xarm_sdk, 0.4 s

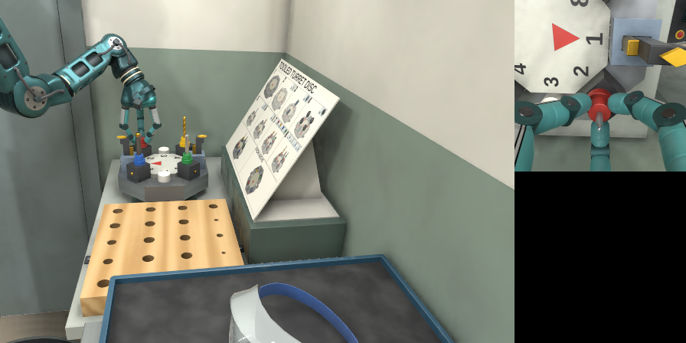R 340 306 979, 1 -1 -100, -96 28 -1, 19, tips 0 -18 152, 15 9 153, -15 9 152. Base. Camera 636 -767 1387, 3 91 -42, 100 0 6
arm.set_servo_cartesian([339.6, 305.8, 979.2, -179.6, -0.3, -106.4])
arm.set_gripper_position(107)
arm.move_thumb(0.0, -18.5, 152.2)
arm.move_index(15.0, 8.7, 152.7)
arm.move_middle(-14.8, 8.5, 152.2)
base.move(0.0, 0.0, 0.0)

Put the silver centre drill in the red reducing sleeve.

arm.set_servo_cartesian([341.0, 306.4, 1034.6, -179.9, 0.3, -106.4])
arm.set_gripper_position(221)
arm.move_thumb(0.0, -30.6, 152.2)
arm.move_index(26.6, 15.0, 152.6)
arm.move_middle(-25.5, 14.9, 152.2)
base.move(0.2, 0.0, 0.0)
